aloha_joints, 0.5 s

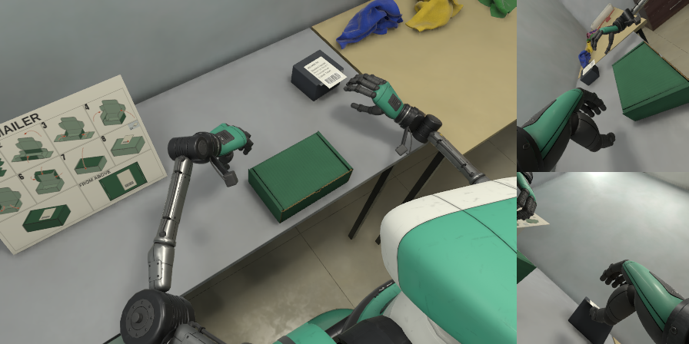R joints 15 41 -6 72 -20 41 55, 610 -352 912, 83 37 -42, 33 29 90, 56, tips 15 12 124, 21 82 125, 4 82 125, -13 82 121, -27 85 109. L joints 65 31 -58 80 85 -59 -42, 582 40 924, 14 -11 -98, -26 95 -14, 47, tips 15 -16 124, 21 -77 125, 4 -77 125, -12 -78 122, -28 -80 109. Torso joints 268. Base. Camera 75 293 1777, 44 -28 -85, -51 -86 2
[1.133, 0.544, -1.010, 1.396, 1.486, -1.035, -0.730, 0.49, 0.015, -0.016, 0.124, 0.021, -0.077, 0.125, 0.004, -0.077, 0.125, -0.012, -0.078, 0.122, -0.028, -0.080, 0.109, 0.264, 0.708, -0.110, 1.257, -0.345, 0.712, 0.962, 0.58, 0.015, 0.012, 0.124, 0.021, 0.082, 0.125, 0.004, 0.082, 0.125, -0.013, 0.082, 0.121, -0.027, 0.085, 0.109, 0.268, 0.000, 0.000, 0.000]

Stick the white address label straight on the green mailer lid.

[1.136, 0.539, -1.010, 1.387, 1.487, -1.037, -0.733, 0.48, 0.015, -0.016, 0.124, 0.021, -0.078, 0.125, 0.004, -0.077, 0.125, -0.012, -0.078, 0.121, -0.028, -0.081, 0.109, 0.271, 0.706, -0.114, 1.248, -0.346, 0.714, 0.963, 0.58, 0.015, 0.011, 0.124, 0.021, 0.082, 0.125, 0.004, 0.082, 0.125, -0.013, 0.082, 0.121, -0.027, 0.084, 0.109, 0.268, 0.028, -0.003, -0.028]
